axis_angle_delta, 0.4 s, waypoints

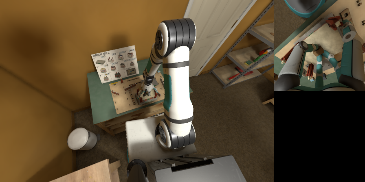R 462 15 100, -1 -2 -100, 99 17 -1, 19, tips 0 -19 146, 89 -29 145, 10 13 146, -9 13 146, -89 -29 145. Base. Camera 9 176 920, 50 -8 -86, -16 -99 0

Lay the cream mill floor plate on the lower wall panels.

position: 0.0 0.0 0.6; gripper: 2.8; thumb: 0.0 -0.4 0.0; index: 0.5 -0.1 -0.2; middle: 0.3 0.4 0.0; ring: -0.3 0.4 0.0; little: -0.5 -0.1 -0.2
base: 0.0 0.0 0.0
